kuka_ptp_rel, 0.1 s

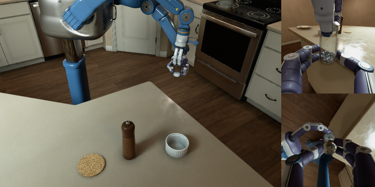R joints 134 -8 78 2 -57 103, 618 -186 1060, -4 -7 -100, -15 -99 7, 23, tips 0 -19 145, 12 20 145, -12 22 146. L joints 94 -19 53 102 -74 -51, 616 -183 997, 0 -100 -10, -100 0 0, 31, tips 0 24 145, 12 -24 146, -12 -25 146. Torso joints 797. Camera 669 -1240 1641, -19 77 -61, 97 23 0

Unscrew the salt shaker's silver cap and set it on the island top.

R: PTP_REL {A1 -0.04, A2 -0.38, A3 -0.10, A4 -0.43, A5 -0.21, A6 -10.95}
R: GRIP(8.3)
L: GRIP(16.7)
L: SET_thumb({thumb_x 0.0, thumb_y 1.0, thumb_z 0.0})
L: SET_index({index_x 0.0, index_y 0.4, index_z -1.6})
L: SET_middle({middle_x 0.0, middle_y 1.2, middle_z -1.4})
